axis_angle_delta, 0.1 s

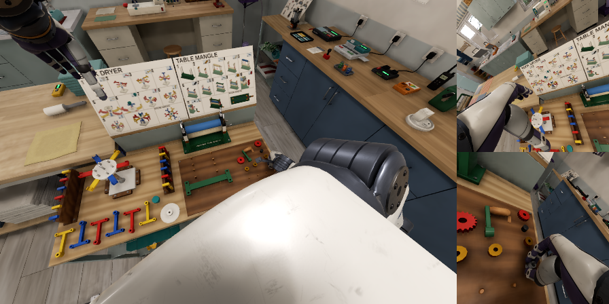R 272 -483 20, 0 0 -100, 64 -77 0, 10, tips 15 32 125, 24 54 126, 6 59 125, -10 41 66, -22 40 59. L 563 -5 568, 0 0 -100, -100 0 0, 96, tips 15 12 123, 21 -106 124, 4 -106 125, -13 -107 122, -28 -104 102. Base. Head -39 57. Camera 104 -44 783, 42 -34 -84, -63 -78 0

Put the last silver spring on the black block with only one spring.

right position: 0.0 0.0 0.1; gripper: 0.0; thumb: 0.1 0.9 -0.2; index: -0.1 0.0 -0.1; middle: 0.0 -0.3 -0.1; ring: 0.0 0.0 -0.3; little: 0.1 0.0 -0.2
left position: 0.0 0.0 0.0
base: 0.0 0.0 0.0
head: -0.1 -0.1
